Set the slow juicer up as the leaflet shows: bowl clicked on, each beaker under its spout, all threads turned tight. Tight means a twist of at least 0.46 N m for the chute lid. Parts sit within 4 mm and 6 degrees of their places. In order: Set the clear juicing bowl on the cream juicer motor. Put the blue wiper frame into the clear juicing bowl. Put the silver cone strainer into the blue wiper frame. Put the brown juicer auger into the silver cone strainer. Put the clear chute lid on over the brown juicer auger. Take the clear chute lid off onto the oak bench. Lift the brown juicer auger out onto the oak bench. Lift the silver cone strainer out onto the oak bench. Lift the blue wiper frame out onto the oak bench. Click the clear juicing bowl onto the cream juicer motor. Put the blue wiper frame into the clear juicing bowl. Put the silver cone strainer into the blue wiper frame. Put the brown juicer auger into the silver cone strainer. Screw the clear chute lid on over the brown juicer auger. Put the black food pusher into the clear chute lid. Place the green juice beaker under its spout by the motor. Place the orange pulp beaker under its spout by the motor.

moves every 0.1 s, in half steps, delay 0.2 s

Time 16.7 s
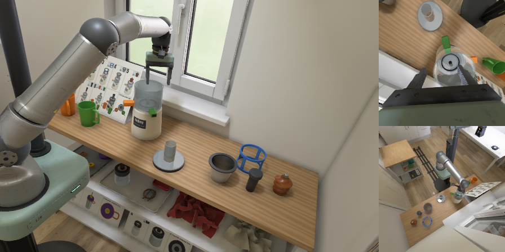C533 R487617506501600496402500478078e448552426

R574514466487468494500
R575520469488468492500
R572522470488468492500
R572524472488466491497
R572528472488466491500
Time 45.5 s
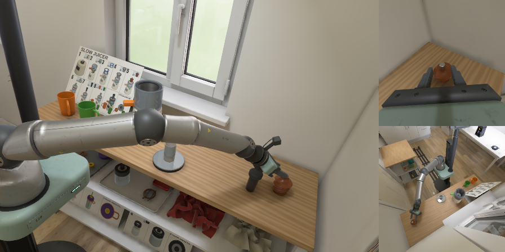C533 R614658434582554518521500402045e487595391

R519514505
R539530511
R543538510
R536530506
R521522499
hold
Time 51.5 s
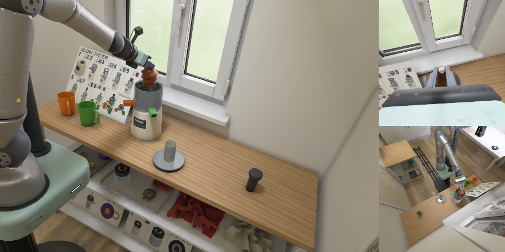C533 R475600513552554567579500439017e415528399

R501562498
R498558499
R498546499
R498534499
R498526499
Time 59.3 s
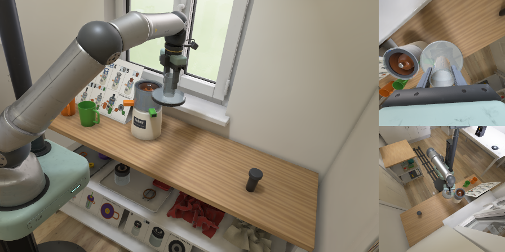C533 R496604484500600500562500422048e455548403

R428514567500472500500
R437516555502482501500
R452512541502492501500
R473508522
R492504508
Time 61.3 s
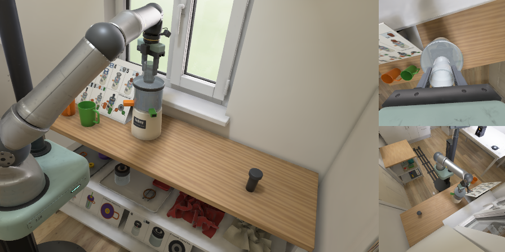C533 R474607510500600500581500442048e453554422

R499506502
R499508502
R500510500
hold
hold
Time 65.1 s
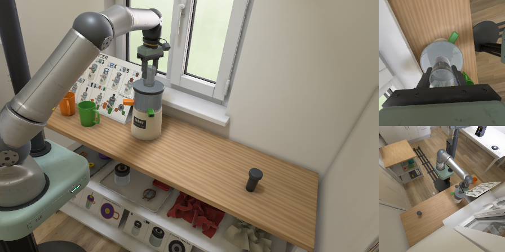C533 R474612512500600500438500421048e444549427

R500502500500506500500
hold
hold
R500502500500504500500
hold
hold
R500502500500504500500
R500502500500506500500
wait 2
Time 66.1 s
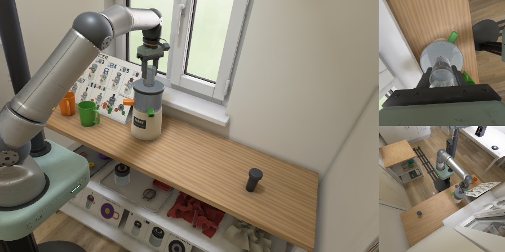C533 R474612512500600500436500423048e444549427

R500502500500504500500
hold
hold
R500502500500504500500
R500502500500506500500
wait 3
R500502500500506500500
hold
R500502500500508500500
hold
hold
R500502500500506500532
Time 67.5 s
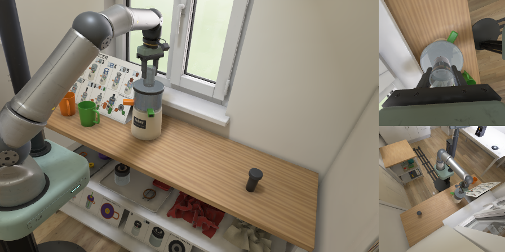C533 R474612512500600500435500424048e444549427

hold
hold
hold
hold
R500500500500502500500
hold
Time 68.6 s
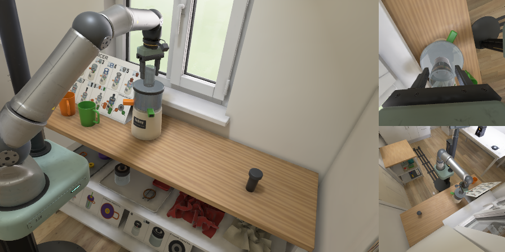C533 R474612512500600500432500427051e444549427

hold
hold
hold
R500498500
R500496500
R500494500
R500490500
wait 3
R498482499500496500500
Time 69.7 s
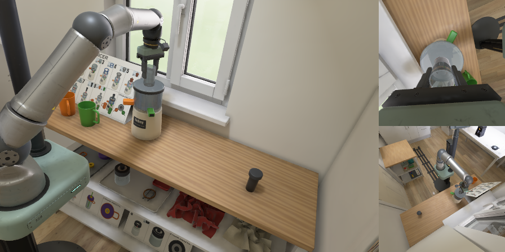C533 R474612512500600500433500426048e443549427

R499472498500490500500
R499468498502490501500
R500468500502490501500
R500476500
hold
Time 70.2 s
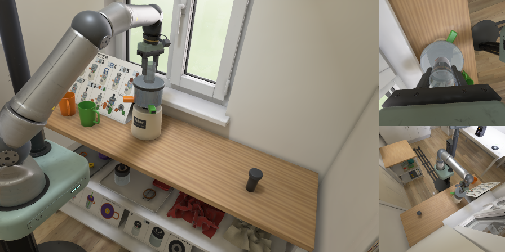C533 R474607512500600501438500422048e443548426

R500494500500498500500
hold
hold
hold
R501512498
R501530498
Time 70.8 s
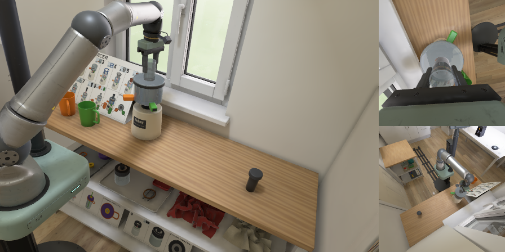C533 R474605512500600500440500420048e443548427

R501532498
R501526498
R501524498
R500526500
R500528500
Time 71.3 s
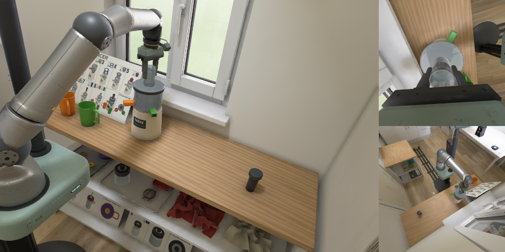C533 R474612512500600501440500420048e444549426

hold
hold
R500520500
R501514498
R499506498
R499500498
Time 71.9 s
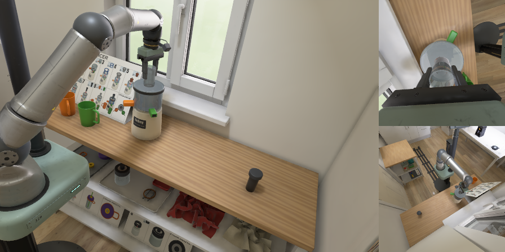C533 R474612512500600500440500420048e444549427

R500492500
R500488500
R498486499
hold
hold
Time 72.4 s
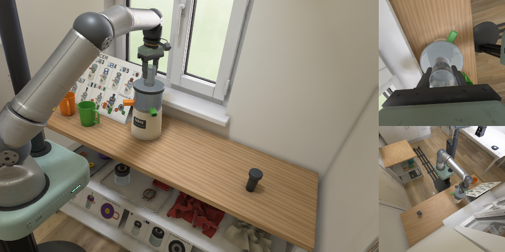C533 R474612512500600500440500420048e444549426

hold
R501470498
R501446498
R500440500
R500452500
R500486500
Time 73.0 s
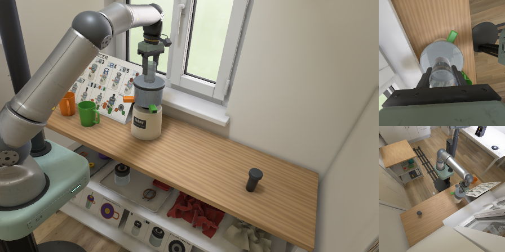C533 R474606511500600500440500420048e443548426

R498518499
R500534500
R501532498
R501530498e511508497
R500526500
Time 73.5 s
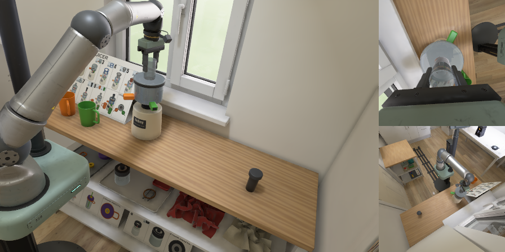C533 R474605512500600501440501420048e443548426

R500522500
R498520499
R499522498
R500530500
R500532500
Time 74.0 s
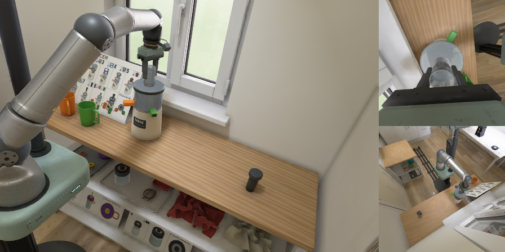C533 R474612512500600501440501420048e445550426

hold
hold
R501522498
R501512498
R499504498
R499496498
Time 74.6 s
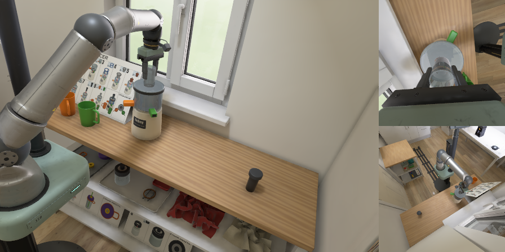C533 R474612512500600500440500420048e445550426

R501494498
R500490500
hold
hold
hold
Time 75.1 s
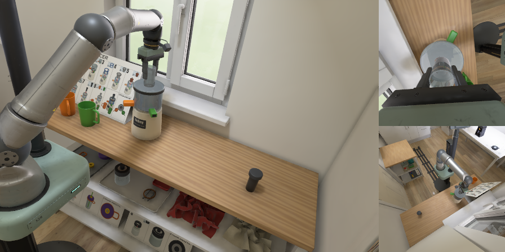C533 R475612512500600501440500420048e445550426

hold
R498498499
R498500499
R501500498500494500500
R501500498499488502500
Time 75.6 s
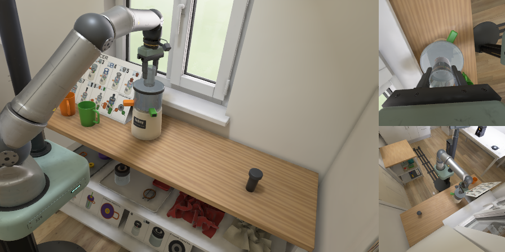C533 R474612512500600500440500420048e445550426

R500500500500482500500
R500500500500478500500
R501498498500478500500
R498498499500476500500
R498498499498472499500
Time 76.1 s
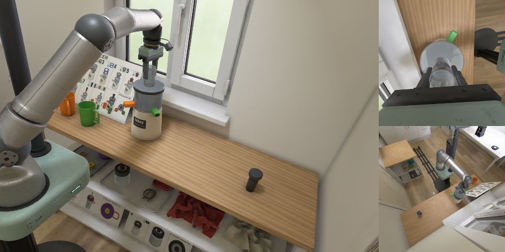C533 R475612512500600501451500413048e445550426

R498498499500470500500
R498498499500464500500
R498498499500456500500
R498498499500446500500
R498498499500436500500
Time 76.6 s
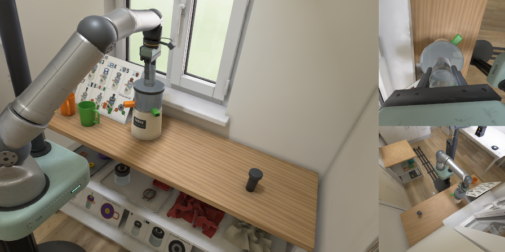C533 R475612512500600500478500403048e447551425

R498498499500430500500
R498498499500428500500
R500498500500428500500
R500498500500428500500
R501500498500428500500
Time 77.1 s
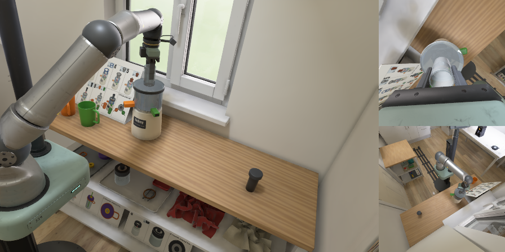C533 R474611512500600500540500408048e450553424

R501500498500428500500
R501500498500430500500
R500500500500434500500
R500500500500446500500e519516497
R500498500500462500500e530526496
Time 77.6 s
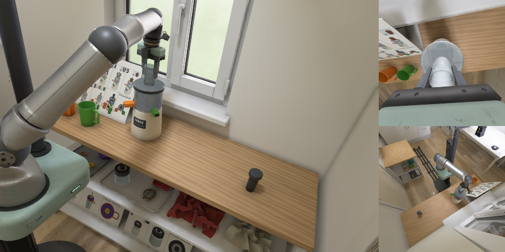C533 R474611512500600500586500449048e454556423

R501486498500480500500
R501474498e508510500
R498470499e505506504
R502476501e501504504
hold
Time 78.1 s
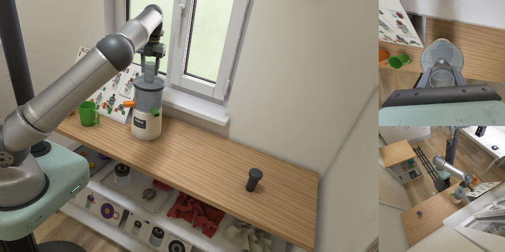C533 R474607511500600500597500477048e459560423

hold
hold
R507490483
R516480463500502500500e509490467
R528480437500510500500e514484442
R537488417500518500500
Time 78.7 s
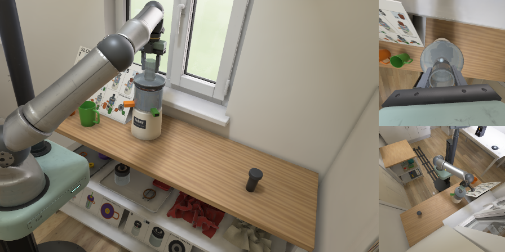C533 R475605510500600500597500477048e459560422

R544494406500526500500
R546504407500530500500
R543524412499530502500
R542542416499530502500
R538562430498532499500
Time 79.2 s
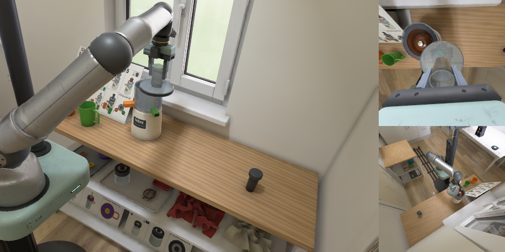C533 R484602491500600501592500462048e461553401

R532578442498532499500
R527590455500530500500
R522594465500530500500e518518474
R518598474500532500500
R515602481500532500500
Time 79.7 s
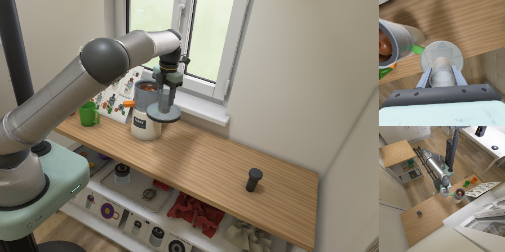C533 R495618471500600500577500436048e463553386

R514602485500530500500
R512602487500530500500
R511602491500528500500
R510598492500524500500
R508586494501516498500
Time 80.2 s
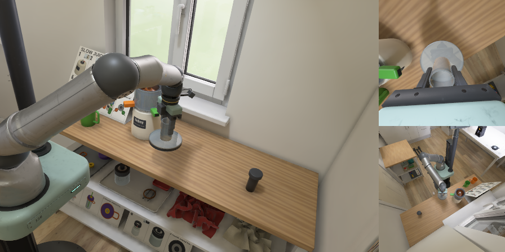C533 R500650464499600500552500414048e469560385

R506568493501508498500
R503544497e516526502
R500524500
R500510500
R500504500500500500500
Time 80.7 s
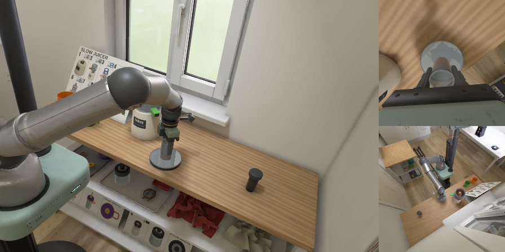C533 R502672463500600500540500408048e475569388

R500504500
hold
hold
R500504500500500500532
hold
hold
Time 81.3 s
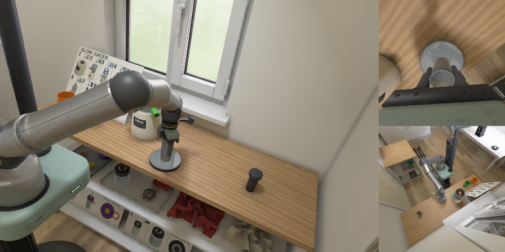C533 R502673463500600500540500408048e476570388

hold
hold
hold
R500470500
R498436499501498496500
R493410504505492489497
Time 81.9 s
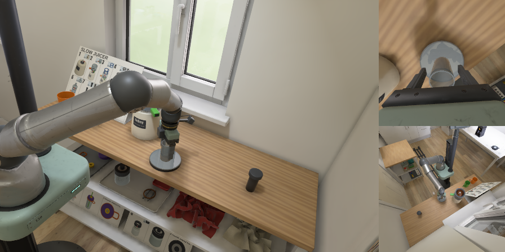C533 R501673463500600500540500408080e476570388

R488400513509486484500
R479398523512482478492
R472400534515480475484
R467404545515478475500
R465410553515478475491e446452492
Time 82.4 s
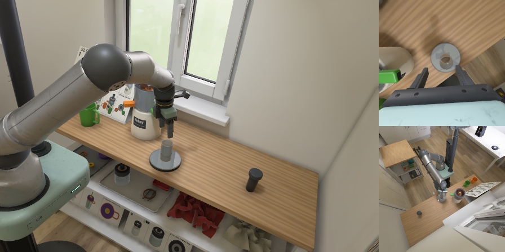C533 R498647467514599509550501414061e464555384

R461414558519478476500
R456418561521478477493
R452428570520478479500
R449442581520478479500
R448464592522478481500
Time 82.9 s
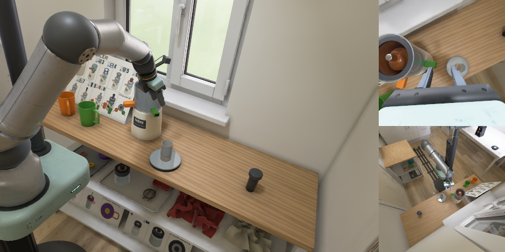C533 R487622482533589530568500426045e448541381

R446486593521480483500
R455504581514486487500
R464512563508494494500
R482510535
R495504511
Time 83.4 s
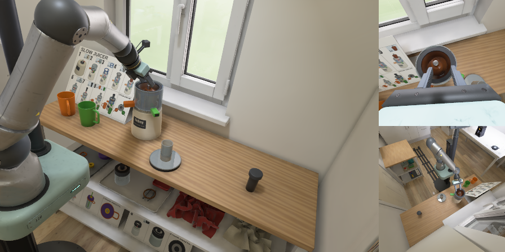C533 R473617506539577550579500439045e440536392

hold
R500500500500498500500
R500500500
hold
hold
